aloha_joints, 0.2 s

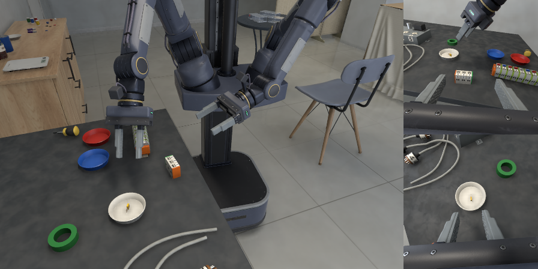R joints 5 25 -27 103 14 10 151, 534 -432 127, 56 -15 -82, -26 -97 0, 40. L joints -21 56 8 109 126 38 3, 435 -201 130, 25 -91 -32, -96 -26 0, 88. Torso joints 500. Camera 1107 -363 568, -80 17 -57, 21 98 0
[-0.374, 0.985, 0.139, 1.904, 2.204, 0.655, 0.060, 0.80, 0.079, 0.444, -0.465, 1.804, 0.250, 0.174, 2.638, 0.36, 0.500]

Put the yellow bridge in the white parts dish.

[-0.375, 0.985, 0.139, 1.904, 2.204, 0.654, 0.060, 0.80, 0.068, 0.435, -0.477, 1.812, 0.246, 0.179, 2.641, 0.36, 0.499]
